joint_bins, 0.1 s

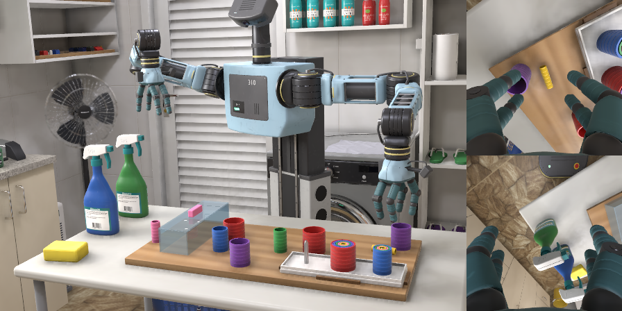R joints 112 52 -82 117 114 -105 -20, 373 -170 1168, 0 0 -100, 0 100 0, 112, tips 19 -66 131, 19 66 131, -19 66 131, -19 -66 131. L joints 88 124 -96 95 -90 82 -27, 192 653 961, 0 1 -100, 100 4 0, 57, tips 18 36 131, 19 -37 131, -19 -37 131, -19 37 131. Torso joints 735. Base. Camera 1339 1514 1414, -59 -78 -21, -79 61 -4

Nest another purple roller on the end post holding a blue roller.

128 128 128 128 128 128 128 255 128 128 128 128 128 128 128 128 128 128 128 128 127 135 123 134 126 123 125 132 128 128 128 128 128 128 128 128 128 128 128 128 128 128 128 128
